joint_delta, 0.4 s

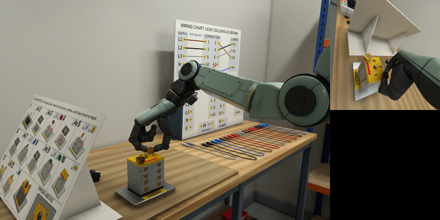R joints -14 30 71 30 -78 -54, 667 266 124, 0 0 -100, 38 93 0, 8, tips 22 36 129, 24 74 131, 8 53 83, -13 49 74. Torso joints 796. Base. Camera -62 516 399, 91 -37 -19, -37 -93 2

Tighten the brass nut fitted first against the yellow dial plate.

R479458570416549672492t503527486i505475484m500500495r500501495 B500500500
